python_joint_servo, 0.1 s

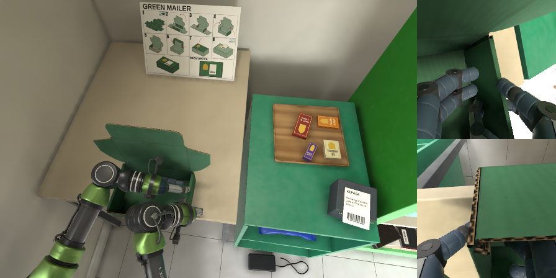R joints -21 12 98 -47 -102 -75, 581 -133 28, 37 -2 -93, -1 100 -2, 3, tips 0 -11 143, 12 9 143, -12 8 145. L joints -15 26 73 76 -80 78, 633 -111 83, 23 -63 -74, -33 -76 55, 21, tips 0 20 146, 12 -18 147, -12 -18 147. Torso joints 511. Base. Camera 391 -256 859, 49 9 -87, 12 -99 -4
right.servo_j([-0.370, 0.205, 1.708, -0.818, -1.780, -1.307])
right.gripper.move(0.003)
right.move_thumb(0.000, -0.011, 0.143)
right.move_index(0.012, 0.009, 0.143)
right.move_middle(-0.012, 0.008, 0.145)
left.servo_j([-0.255, 0.451, 1.272, 1.326, -1.392, 1.361])
left.gripper.move(0.021)
left.move_thumb(0.000, 0.020, 0.146)
left.move_index(0.012, -0.018, 0.147)
left.move_middle(-0.012, -0.018, 0.147)
torso.move(0.511)
base.move(0.000, 0.000, 0.000)

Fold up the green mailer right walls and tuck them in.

right.servo_j([-0.392, 0.212, 1.662, -0.865, -1.775, -1.292])
right.gripper.move(0.000)
right.move_thumb(0.000, 0.007, 0.135)
right.move_index(0.012, -0.008, 0.133)
right.move_middle(-0.012, -0.015, 0.132)
left.servo_j([-0.254, 0.452, 1.233, 1.329, -1.386, 1.328])
left.move_thumb(0.000, 0.019, 0.146)
left.move_middle(-0.012, -0.018, 0.146)
